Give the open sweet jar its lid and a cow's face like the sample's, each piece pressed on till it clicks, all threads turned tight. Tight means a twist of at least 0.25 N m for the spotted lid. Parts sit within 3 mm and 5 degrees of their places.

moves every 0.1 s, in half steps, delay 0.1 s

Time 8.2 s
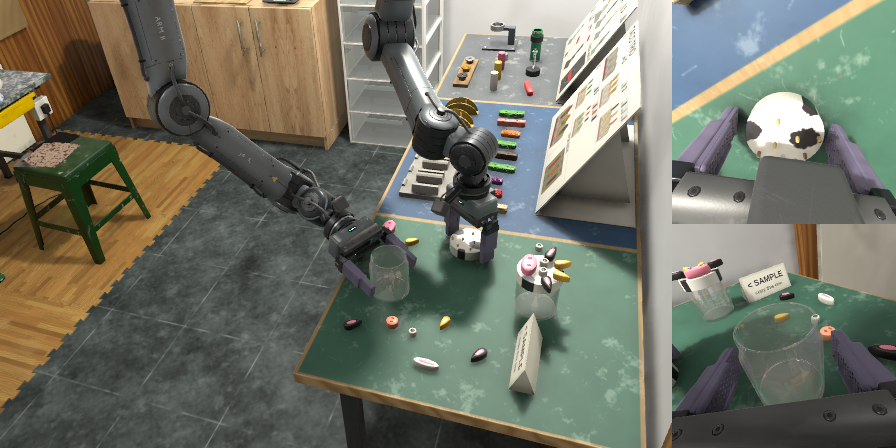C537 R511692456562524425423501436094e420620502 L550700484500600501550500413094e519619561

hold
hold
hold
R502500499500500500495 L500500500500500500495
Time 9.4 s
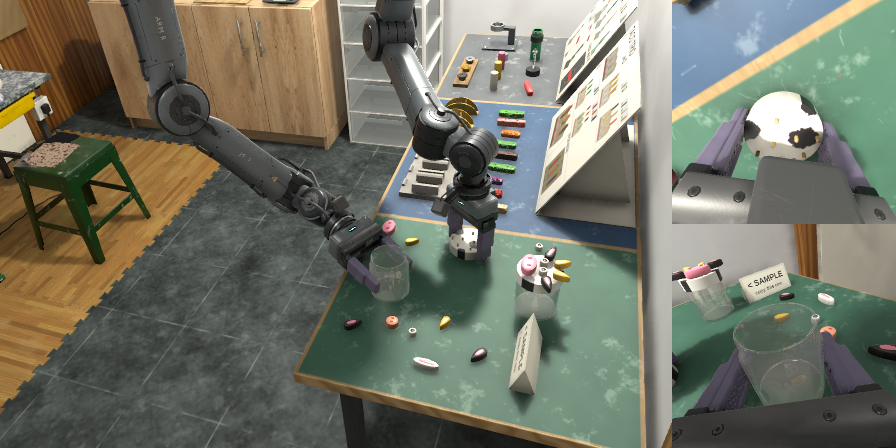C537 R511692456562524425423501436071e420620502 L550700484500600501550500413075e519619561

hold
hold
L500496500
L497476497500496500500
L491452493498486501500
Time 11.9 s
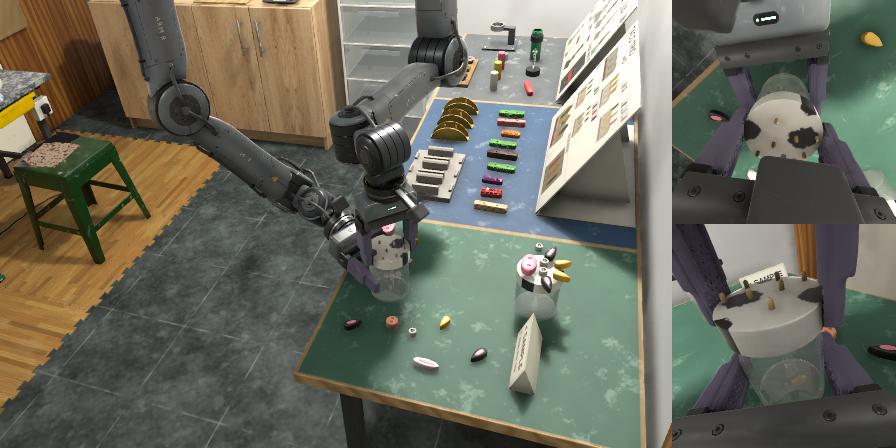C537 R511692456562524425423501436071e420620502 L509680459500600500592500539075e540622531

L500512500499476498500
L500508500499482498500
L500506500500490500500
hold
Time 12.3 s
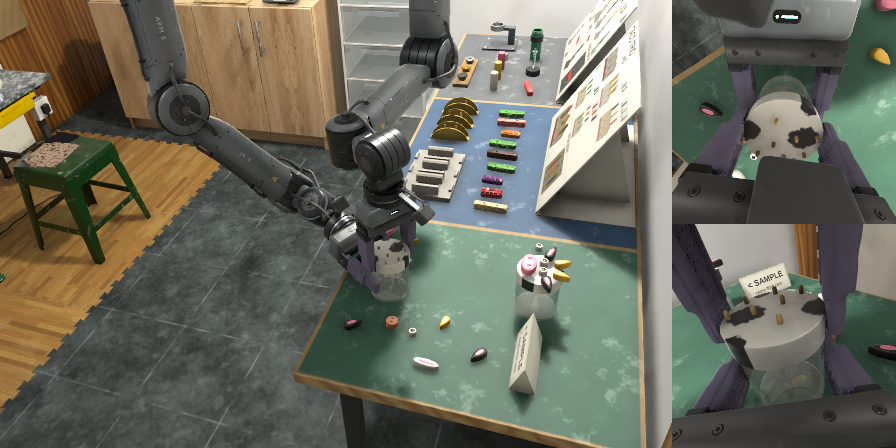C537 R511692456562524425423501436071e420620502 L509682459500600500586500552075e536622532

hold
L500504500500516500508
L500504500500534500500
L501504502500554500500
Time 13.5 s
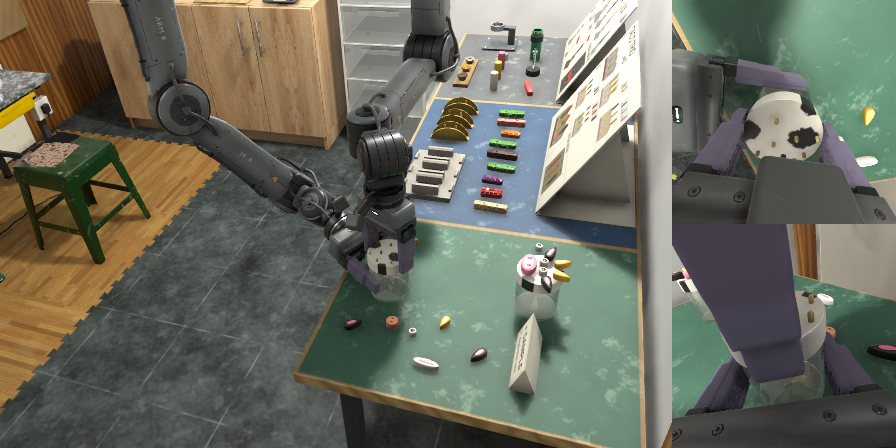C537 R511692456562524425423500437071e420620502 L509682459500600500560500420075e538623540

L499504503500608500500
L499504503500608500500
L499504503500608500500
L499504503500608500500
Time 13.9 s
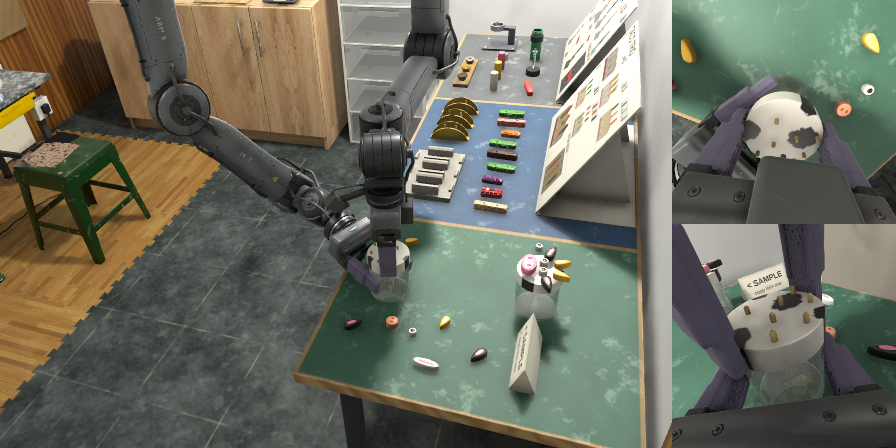C537 R511692456562524425423500437071e420620502 L509683459500600500482500402075e538623543

L499504503500610500500
L499504504500608500500
L499504504500608500500
L499504504500608500500
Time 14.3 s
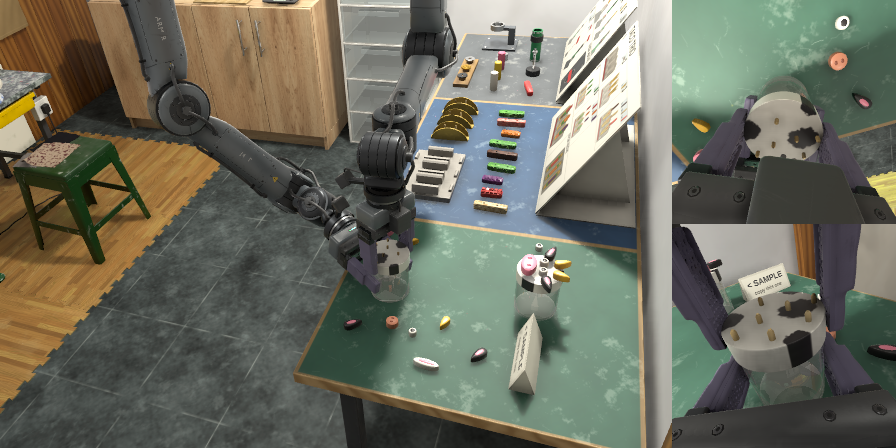C537 R511692456562524425423500437071e420620502 L509683459500600500416500446075e538623545

L499504504500608500500
R500500500 L499504504502608499500
L501504502502608499500
L501504502500608500500
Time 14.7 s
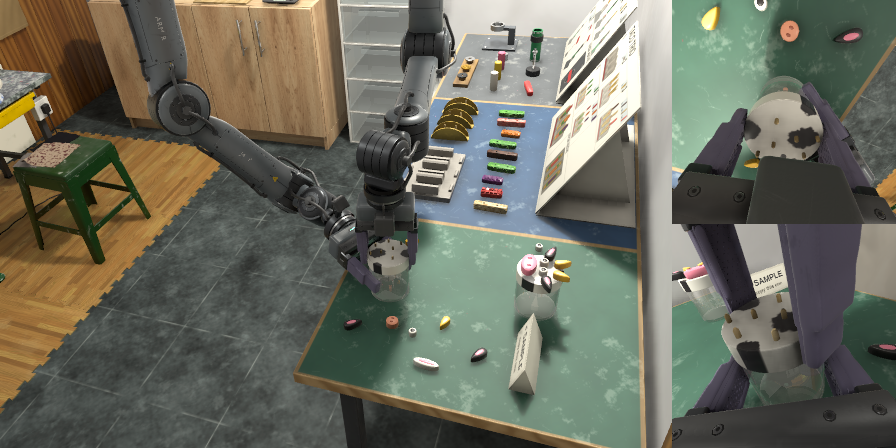C537 R511692456562524425423501437071e420620502 L509683459500600500403500524075e536623544

L501504502500608500500e493500481
L501504502500608500500
L501504502499610498500
L501504502499608498500
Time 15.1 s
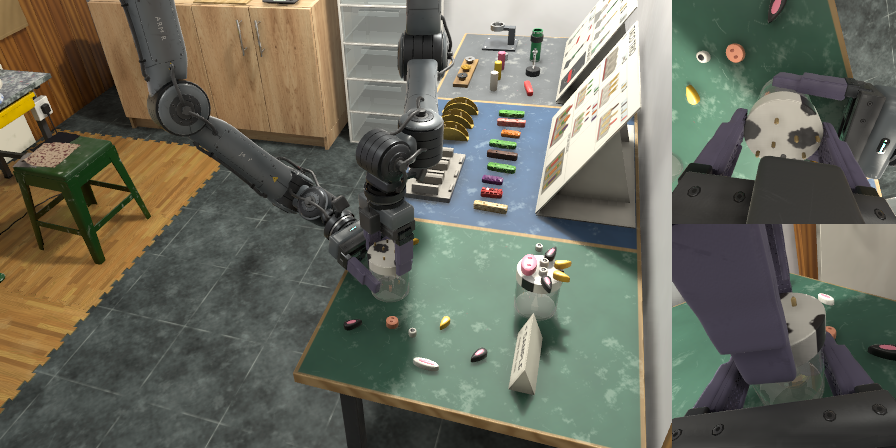C537 R511692456562524425423500436071e420620502 L509683459500600500452500588075e534623541

L503506501500608500500
L503506501499608498500
L503506501499608498500e506500487
L503506501499608498500e508502497
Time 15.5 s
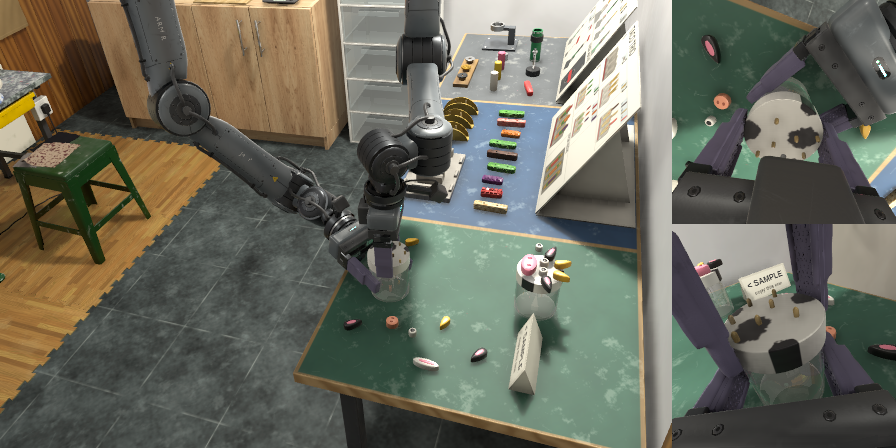C537 R511692456562524425423500437071e420620502 L509683459500600500531500595075e533622536

L501506502499608498500e510500499
L501506502500608500500e511500500
L501506502500610500500e510498499
L501506502500608500500e510500499
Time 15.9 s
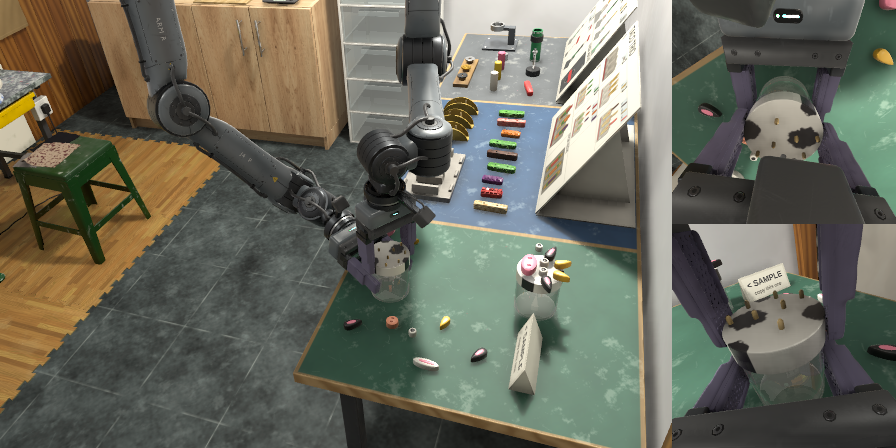C537 R511692456562524425423500437071e420620502 L509683459500600500591500542075e533623535

L501506502500608500500e508500499
L501506502500608500500e508500497
L501506502500608500500e508500499
L501506502500608500500e509500495
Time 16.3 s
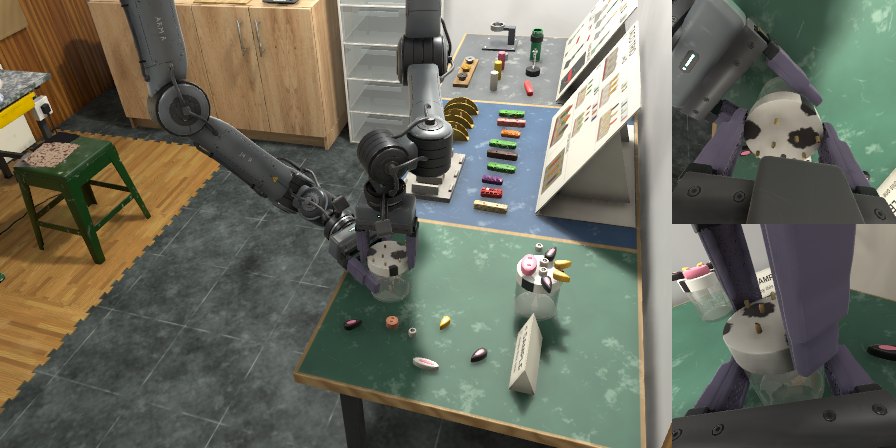C537 R511692456562524425423500437071e420620502 L509683459500600500593500462075e533623535

L499506503500606500500e509498488
L499506503500594500500
L499506503500580500500e509500488
L499504503500566500500
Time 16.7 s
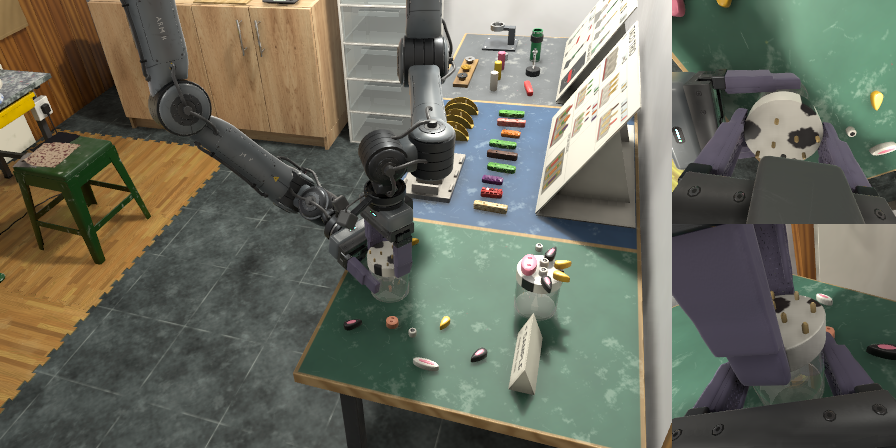C537 R511692456561524424422500438071e420620502 L509684459500600500545500410076e533622533

L501504504500552500500
L501504502500532500500
hold
hold
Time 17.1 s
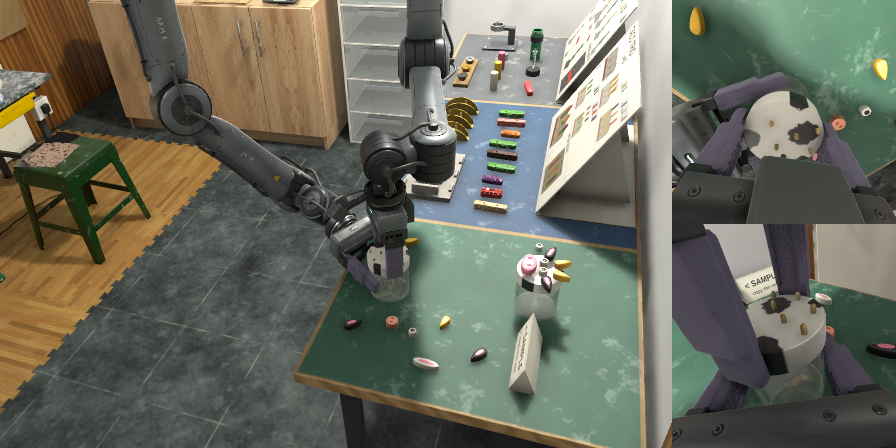C537 R511692456560524424421500438071e420620503 L509684459500600500519500402075e534622531

L501504502500508500511
hold
hold
hold
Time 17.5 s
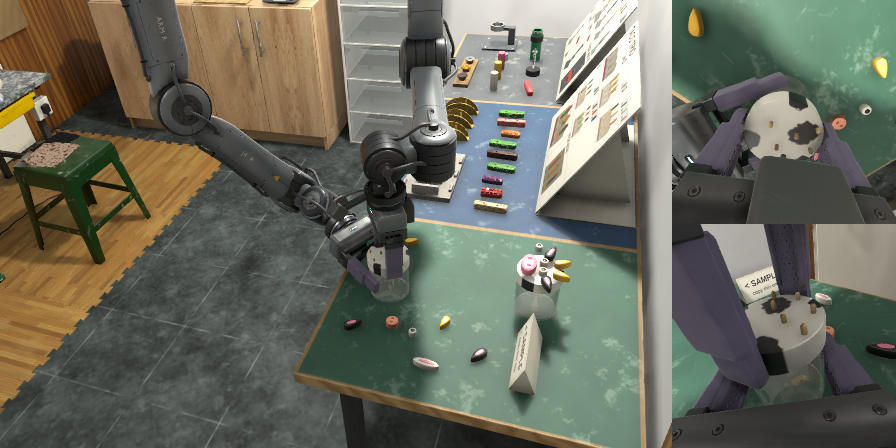C537 R511692456560524424422501438071e420620503 L509684459499600500517500402081e534622531

L502498499499500498500
L501492497500484500500
L500488500500462500500
L500484500500440500500e475502530
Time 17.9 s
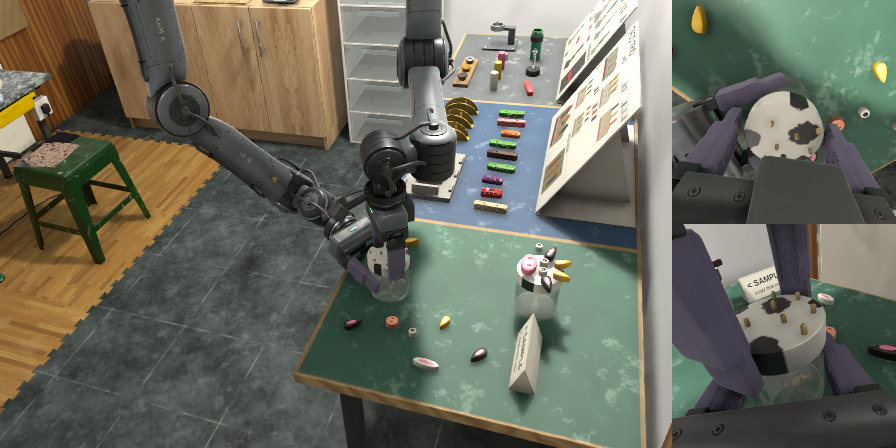C537 R511692456562524425423500436071e419620502 L509683459500600500526500403086e533622531

L500480500500422500500e478502533
L500478500500414500500e482500527
L501476497500412500500e487500524
L503474490499412498500
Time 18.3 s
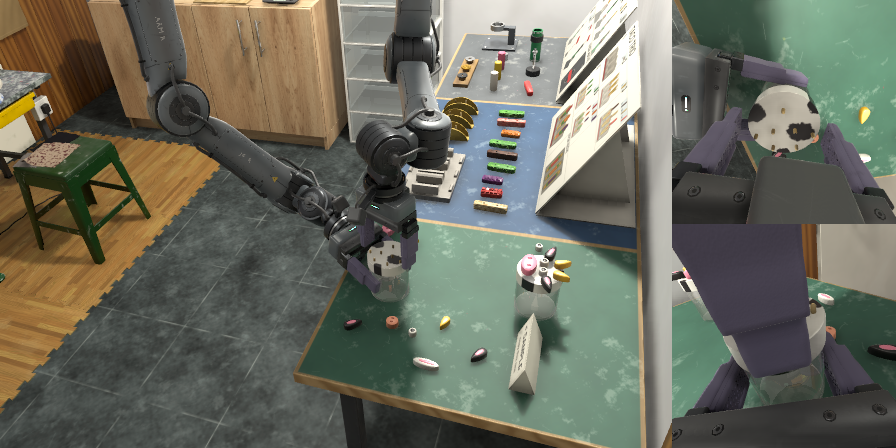C537 R511692456562524425423500436071e420620502 L509679459499600500576500436086e527622537

L505474477499412498500
L510486456500412500500
L512504438500412500500
L514526431500412500500
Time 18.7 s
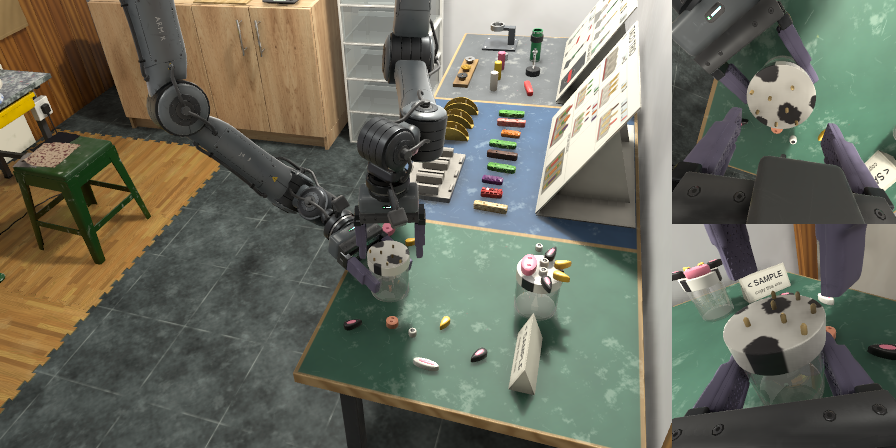C537 R511692456562524425423500437071e420620502 L510675452500600500600500499086e527622537

L517544433500412500500
L515552435500414500500
L515550440497420499500
L511540454497438499500
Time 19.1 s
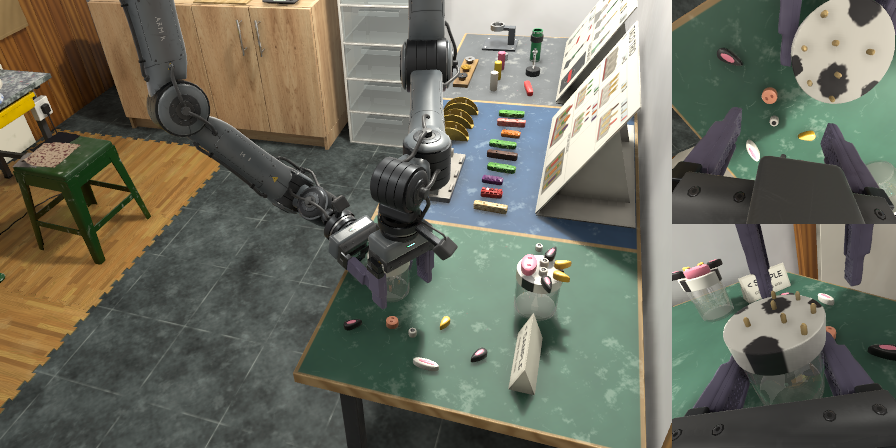C537 R511692456562524425423500437071e420620502 L514684437500600501578500562086e534621524

L508528470498458501500
L503514484498480501500
hold
hold
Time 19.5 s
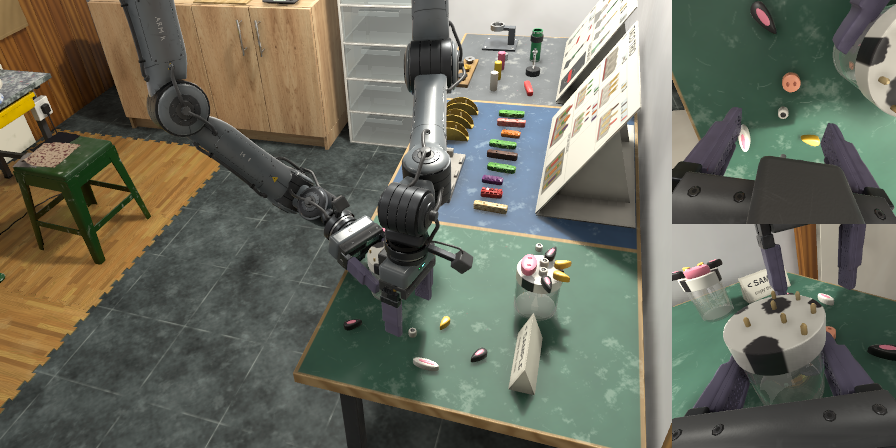C537 R511692456562524425423500437071e420620502 L515689431500600500559500581086e536619517

hold
L502510499500500500460
L504522499502500499460
L505528496502500499460e497498492
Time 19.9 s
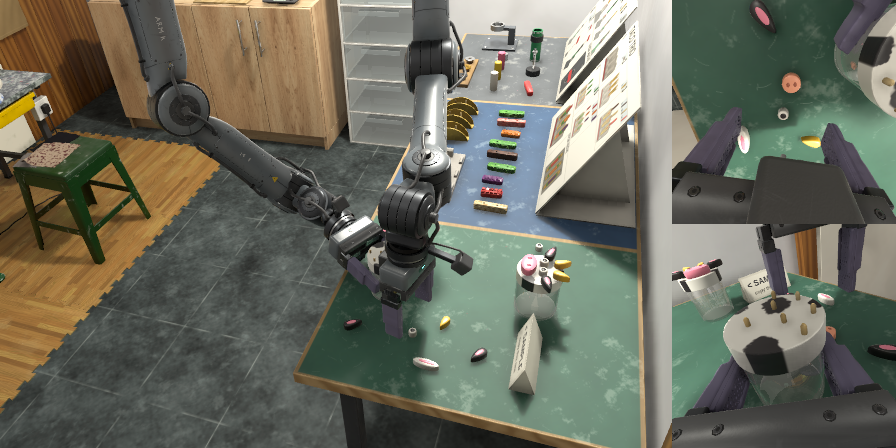C537 R511692456562524425423500437071e420620502 L516691431500600500559500581086e536619517

L504528494e498498494
L502528499e502496493
L502526499498500501460
L500522500500500500470
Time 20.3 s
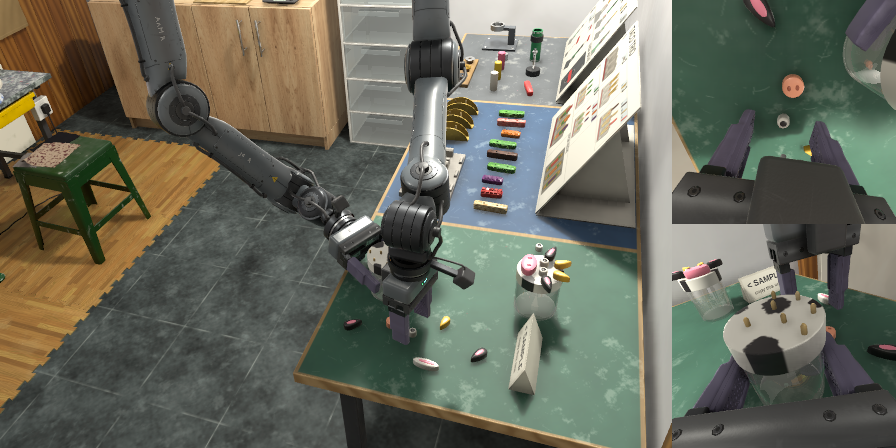C537 R511692456562524425423500436071e420620502 L516697430500600500559500581053e536618515

L500516500
L499508498
L500502500
hold
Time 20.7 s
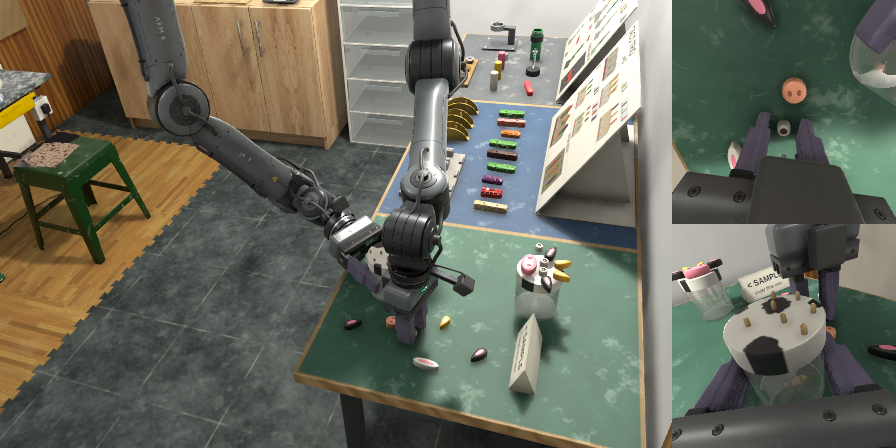C537 R511692456562524425423500437071e420620502 L516700430500600500559500581030e536617513

hold
hold
hold
L500500500500500500470
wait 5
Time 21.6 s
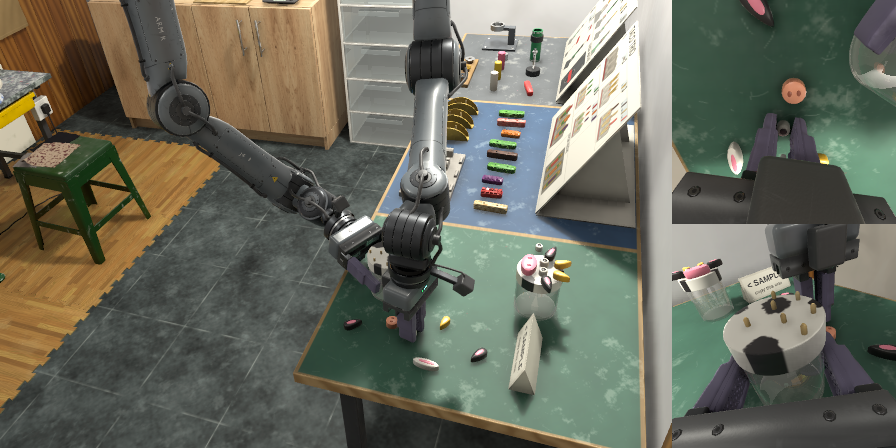C537 R511692456562524425423500436071e420620502 L516700430500600501559499581014e536617513

hold
hold
L501488502
L499466504
L496442514498500501500
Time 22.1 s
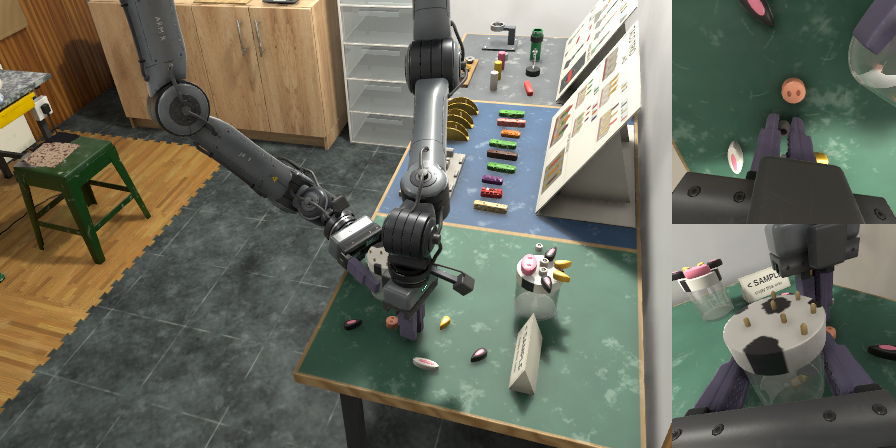C537 R511692456562524425423500436071e420620502 L516699430500600501559499581013e536617514

L494422525
L492412539500498500500
L490410550502496499500
L485432567
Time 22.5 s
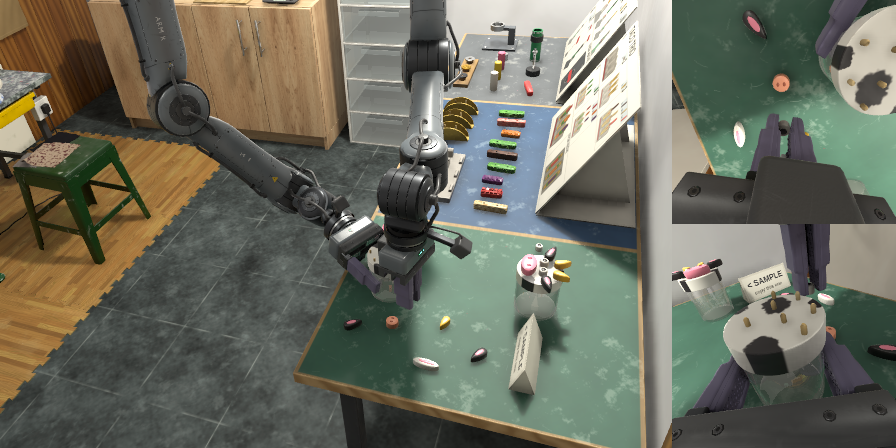C537 R511692456562524425423500436071e420620502 L515683436500600499558501581013e534621524

L482466583502498499500
L484490580
L487502560501498502500
L491504535
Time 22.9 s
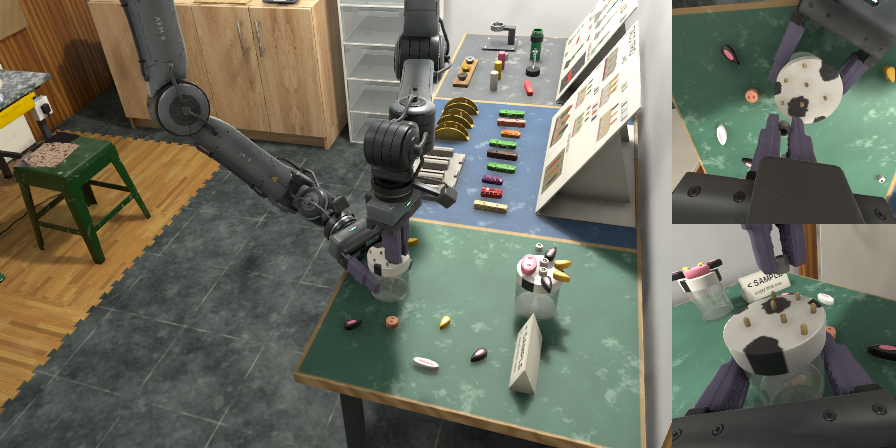C537 R511692456562524425423500436071e420620502 L512673452500600500557500582013e533623539

L495502515
hold
hold
L500508500502496499500
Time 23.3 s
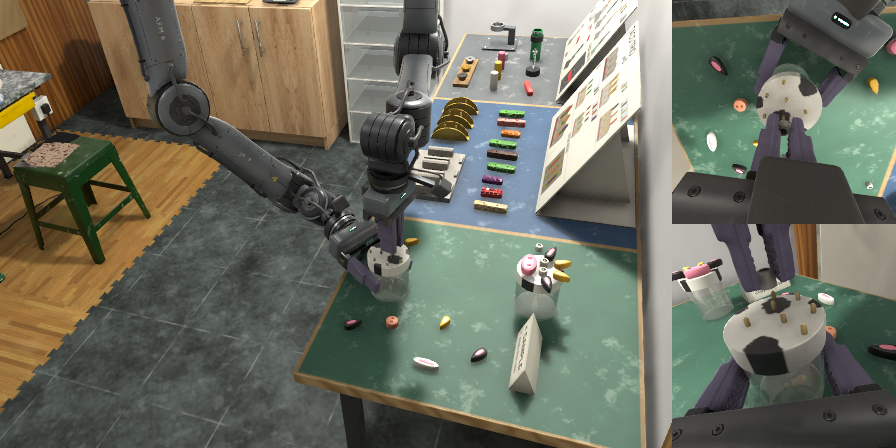C537 R511692456562524425423500437071e420620502 L511674456499600500556501583013e533623544

L500514500501494497500
L500516500
L500516500
L500514500
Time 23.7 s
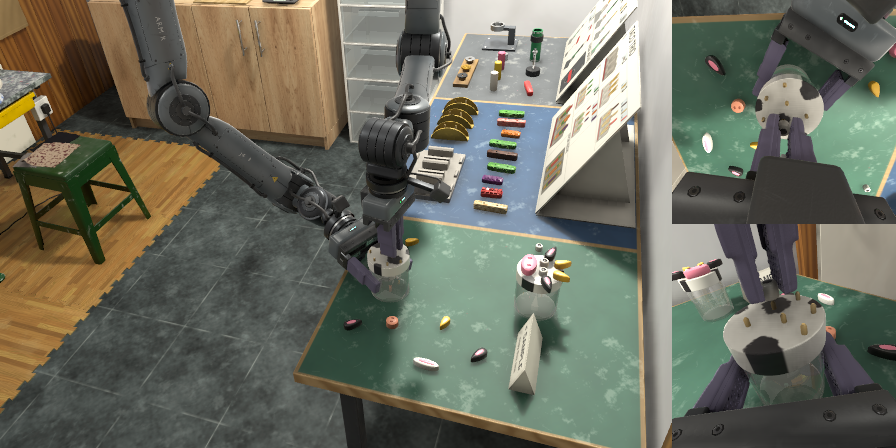C537 R511692456562524425423500437071e420620502 L511676456501600500554499584013e534623543

L500516500
L500522500
L501528502
L501530502
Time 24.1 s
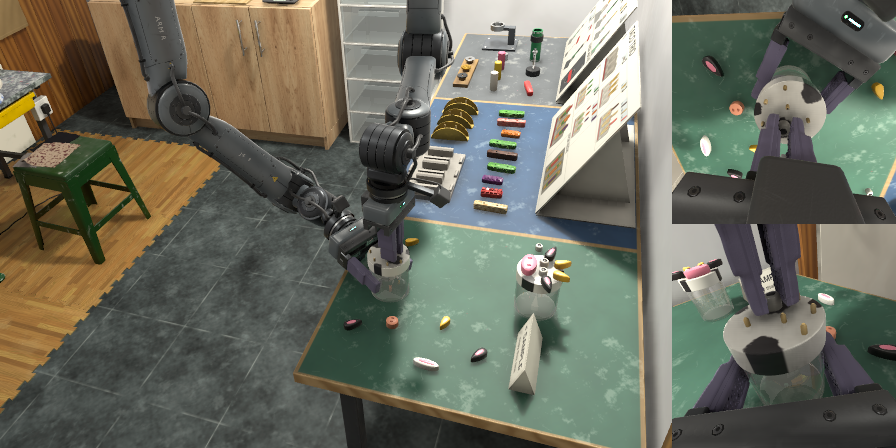C537 R511692456562524425423500436071e420620502 L511678456501600500554499584013e535623542

L501526502
L501510502
L501496502
L501494502
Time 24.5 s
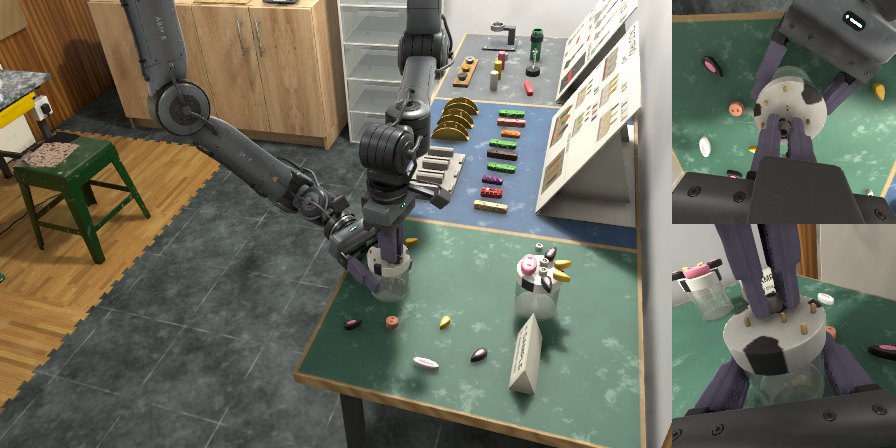C537 R511692456562524425423500437071e420620502 L511679456501600500554499584013e535623543

hold
L500494500
hold
L500496500501500502510
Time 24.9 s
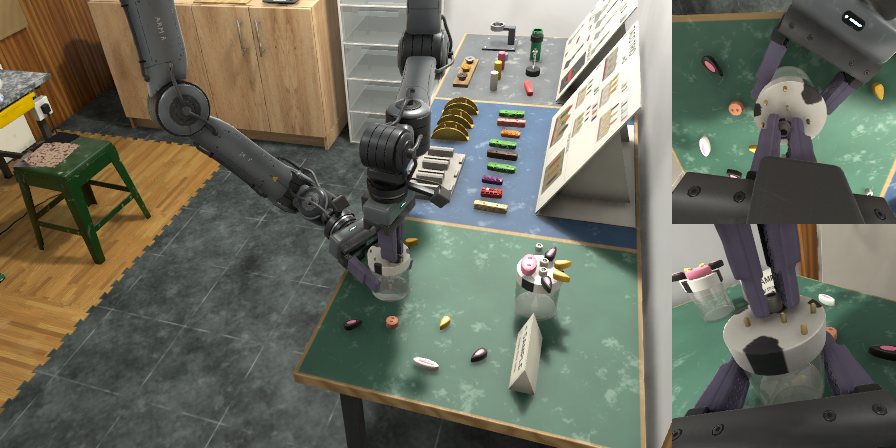C537 R511691456562524425423501436071e420620502 L511678456501600500554500584013e535623543

L500496500501500502506
hold
hold
hold
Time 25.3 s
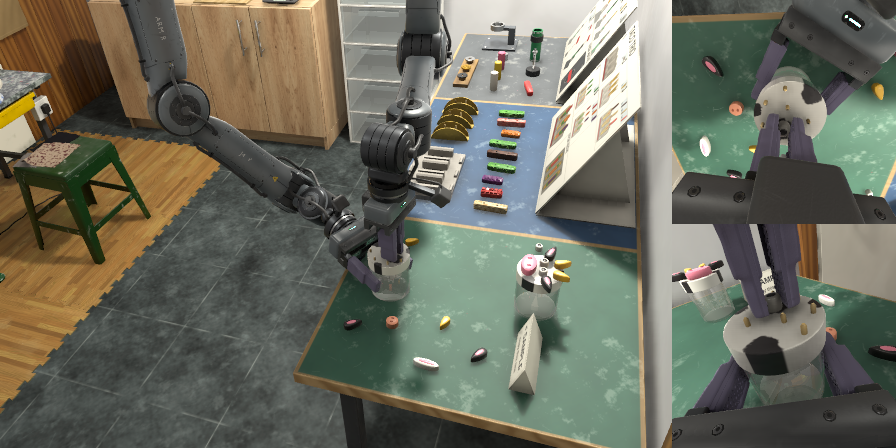C537 R511692457562524425423500436071e420620502 L511678456500600500554500584020e534623543

hold
L503500501
L519486506500496500500
L541474513500492500500
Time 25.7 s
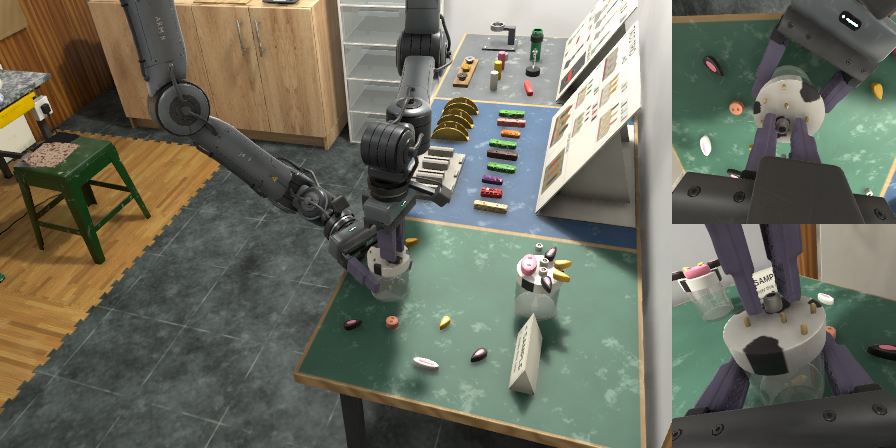C537 R511692456562524425423500437071e420620502 L511678457500600500554500584019e534623543

L573478525500488500500
L598488531500484500500
L613504537501480497500
L614518534499480498500
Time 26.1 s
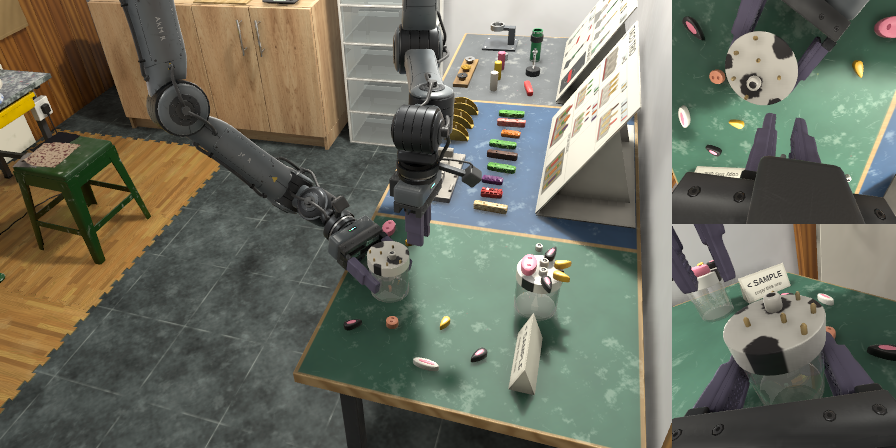C537 R511692456562524425423500436071e420620502 L526673461499600500546500589019e532623551

L611528533500480500500
L609536534500480500500
L609538534499480498500
L608536536501480497500
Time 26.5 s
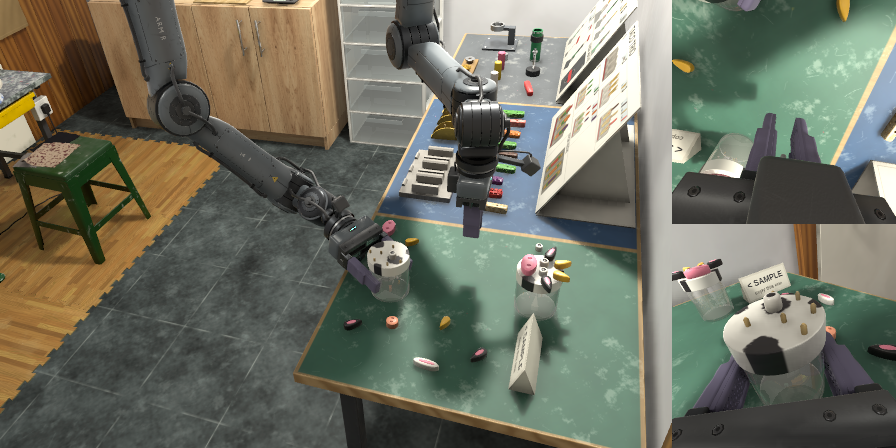C537 R511692456562524425423500436071e420620502 L551679469499600500532500595019e531622556

L607536534502482499500
L602534530500482500500
L578526523499486498500
L553518518499490498500
